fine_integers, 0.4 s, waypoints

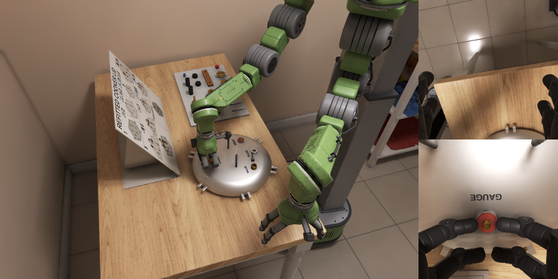R 530 174 818, 0 0 -100, -11 99 0, 18, tips 18 -18 130, 18 16 131, -18 11 128, -18 -11 128. L 356 552 938, 0 -1 -100, 100 -8 0, 126, tips 18 74 147, 18 -74 147, -18 -74 147, -18 74 147. Base. Camera 613 937 1730, -8 -69 -72, -99 15 -3
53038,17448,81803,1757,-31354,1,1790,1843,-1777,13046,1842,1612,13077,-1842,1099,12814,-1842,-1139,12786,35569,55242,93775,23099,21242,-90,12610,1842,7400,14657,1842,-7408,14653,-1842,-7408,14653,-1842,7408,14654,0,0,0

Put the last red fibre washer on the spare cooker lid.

53028,17367,82564,1757,-31357,1,2206,1843,-2043,13050,1842,1857,13078,-1842,1352,12815,-1842,-1393,12786,35581,55256,93763,23100,21243,-89,12610,1842,7400,14657,1842,-7409,14653,-1842,-7409,14653,-1842,7408,14653,-1,-6,1
